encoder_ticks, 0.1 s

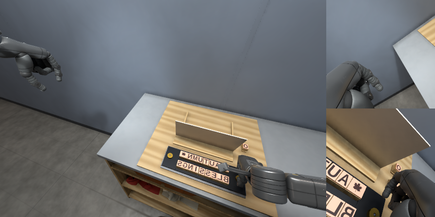R joints 72 66 -108 139 21 -84 100, 324 -266 933, -2 -9 -100, 96 -27 1, 21, tips 17 22 107, 17 71 108, 6 43 74, -10 40 66, -21 39 59. L joints 149 83 -116 109 97 -83 17, 386 400 1274, 0 0 -100, -98 17 0, 25, tips 15 -19 124, 15 -75 126, 7 -43 74, -10 -40 66, -22 -40 59. Torso joints 391. Base. Head 7 42. Camera 72 11 1489, 73 9 -67, 12 -99 0
2872,2801,815,3633,2290,1094,3185,21,17,22,107,17,71,108,6,43,74,-10,40,66,-21,39,59,3745,2988,730,3288,3151,1102,2244,25,15,-19,124,15,-75,126,7,-43,74,-10,-40,66,-22,-40,59,391,0,0,2048,2126,2529

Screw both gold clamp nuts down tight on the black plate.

2890,2717,812,3620,2303,1104,3181,20,17,22,107,17,71,108,6,43,74,-10,40,65,-21,39,59,3745,2988,730,3288,3151,1102,2243,25,14,-19,125,15,-75,126,6,-43,74,-10,-40,66,-21,-40,59,391,0,0,2048,2126,2529
